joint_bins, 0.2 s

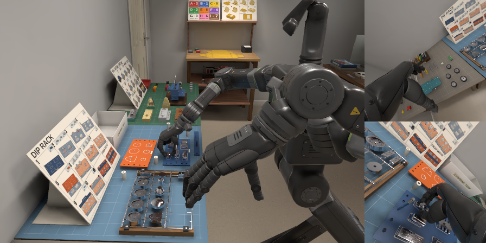R joints 68 58 -91 115 33 -59 71, 463 -231 28, 0 0 -100, 100 4 0, 20, tips 14 28 125, 24 63 126, 6 63 125, -10 43 56, -22 41 51. L joints 64 113 -34 116 106 -74 12, 304 473 371, 0 0 -100, -100 0 0, 96, tips 15 12 123, 21 -106 124, 4 -106 125, -13 -107 122, -28 -104 102. Torso joints 300. Base. Camera 365 869 687, 3 -91 -42, -100 -3 0

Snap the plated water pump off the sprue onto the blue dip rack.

128 128 128 128 128 128 128 63 128 126 128 128 131 128 128 131 128 128 128 128 128 128 128 128 128 128 128 128 128 128 255 128 128 128 128 128 128 128 128 128 128 128 128 128 128 128 128 128 128 128
